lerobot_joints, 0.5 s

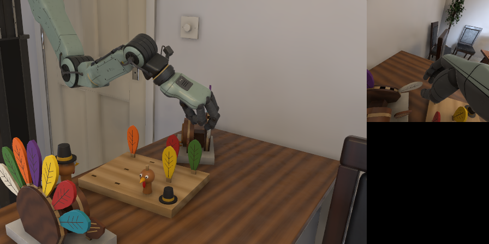R joints 32 38 76 30 -80 -2, 756 -244 167, 15 41 -90, 95 -30 2, 27, tips 19 33 148, 31 79 150, 8 79 150, -13 48 79. Torso joints 635. Camera 925 -1183 477, -22 92 -32, 97 24 4
{"j1.pos": 31.6, "j2.pos": 38.4, "j3.pos": 76.0, "j4.pos": 30.0, "j5.pos": -79.8, "j6.pos": -1.5, "grip.pos": 24, "thumb_x.pos": 19.3, "thumb_y.pos": 33.0, "thumb_z.pos": 148.5, "index_x.pos": 31.0, "index_y.pos": 79.5, "index_z.pos": 150.2, "middle_x.pos": 8.1, "middle_y.pos": 79.3, "middle_z.pos": 149.6, "ring_x.pos": -13.2, "ring_y.pos": 48.4, "ring_z.pos": 79.3, "t1.pos": 635.4}

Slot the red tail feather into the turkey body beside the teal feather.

{"j1.pos": 29.1, "j2.pos": 29.6, "j3.pos": 90.8, "j4.pos": 15.3, "j5.pos": -76.6, "j6.pos": 20.3, "grip.pos": 24, "thumb_x.pos": 19.4, "thumb_y.pos": 32.7, "thumb_z.pos": 148.5, "index_x.pos": 31.0, "index_y.pos": 79.5, "index_z.pos": 150.2, "middle_x.pos": 8.1, "middle_y.pos": 79.4, "middle_z.pos": 149.6, "ring_x.pos": -13.2, "ring_y.pos": 48.4, "ring_z.pos": 79.4, "t1.pos": 635.4}
